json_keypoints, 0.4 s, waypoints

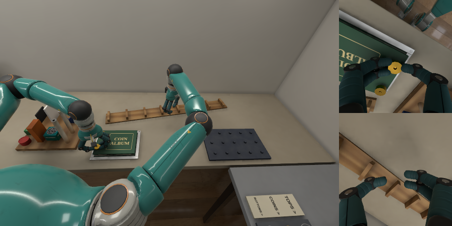R 639 -289 75, 1 0 -100, -92 40 -1, 33, tips 0 -26 129, 12 24 131, -12 25 131. L 351 12 35, 0 0 -100, -59 81 0, 17, tips 0 19 129, 12 -15 130, -12 -16 130. Base. Camera -2 -337 651, 73 7 -68, 15 -99 6
{"right": {"points": [638.4, -288.3, 195.1, 663.4, -299.1, 75.3, 614.8, -278.0, 75.0], "thumb": [0.0, -25.6, 129.0], "index": [11.5, 24.3, 130.7], "middle": [-11.5, 24.6, 130.5]}, "left": {"points": [351.2, 11.9, 154.6, 339.6, 27.0, 34.7, 361.6, -3.0, 34.6], "thumb": [0.0, 19.0, 129.3], "index": [11.5, -14.5, 129.6], "middle": [-11.5, -16.2, 129.8]}, "base": [0.0, 0.0, 0.000]}

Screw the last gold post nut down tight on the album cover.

{"right": {"points": [639.1, -287.4, 195.4, 663.4, -298.1, 75.5, 614.8, -277.5, 75.4], "index": [11.5, 24.4, 130.6], "middle": [-11.5, 24.3, 130.4]}, "left": {"points": [352.2, 12.1, 154.4, 350.3, 29.9, 34.5, 351.7, -5.6, 34.4], "thumb": [0.0, 19.1, 129.3], "index": [11.5, -14.0, 129.7], "middle": [-11.5, -16.1, 129.8]}}
